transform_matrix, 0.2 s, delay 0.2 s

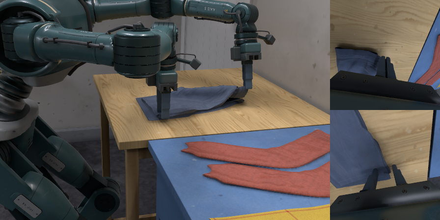R 364 -98 824, 1 1 -100, 25 -97 -1, 40. L 615 29 865, 7 -25 -97, 16 -95 26, 2. Base. Camera 358 -1168 1212, 1 94 -34, 100 0 2
right matrix: 0.969 0.246 0.005 0.364 0.246 -0.969 0.012 -0.098 0.008 -0.010 -1.000 0.824; gripper: 0.040
left matrix: 0.985 0.158 0.070 0.615 0.170 -0.954 -0.247 0.029 0.028 0.256 -0.966 0.865; gripper: 0.002
base: 0.000 0.000 0.000

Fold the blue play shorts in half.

right matrix: 0.969 0.246 0.005 0.364 0.246 -0.969 0.012 -0.098 0.008 -0.010 -1.000 0.820
left matrix: 0.985 0.158 0.070 0.615 0.171 -0.954 -0.248 0.029 0.028 0.256 -0.966 0.865; gripper: 0.000
